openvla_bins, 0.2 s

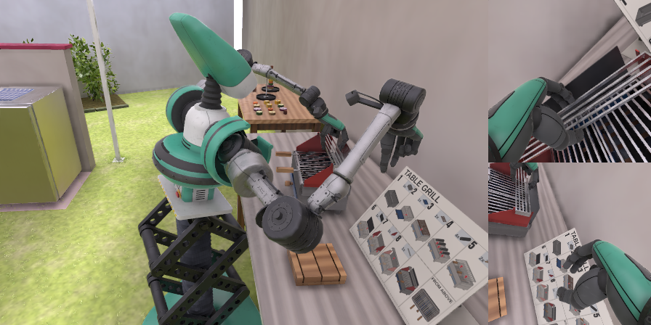R 356 3 767, -2 89 45, 63 -35 70, 32, tips 15 23 124, 24 71 126, 6 71 125, -10 41 66, -21 40 60. L 345 -62 1206, 1 88 47, -100 -3 6, 44, tips 15 -15 125, 24 -74 125, 5 -74 125, -11 -43 56, -22 -42 51. Base. Camera 709, 2 -89 -45

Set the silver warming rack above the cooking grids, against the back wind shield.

128 128 128 128 128 128 86 128 128 128 128 128 128 128 128 128 128 128 128 128 128 128 128 128 128 128 128 128 120 128 138 130 128 122 129 128 122 130 128 128 128 128 128 128 128 128 128
